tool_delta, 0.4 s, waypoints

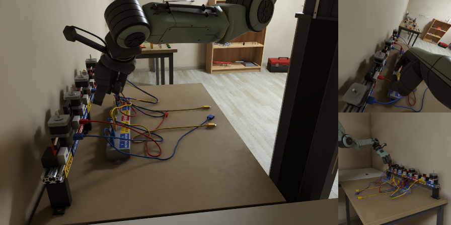R -183 267 635, -36 93 1, -4 -2 100, 5, tips 23 39 129, 24 74 131, 8 53 90, -13 49 80. Base. Camera 434, 0 43 90, 100 1 0

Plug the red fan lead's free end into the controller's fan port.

R498502500501498497501t500499500i500501500m500500500r500500500 B500500500
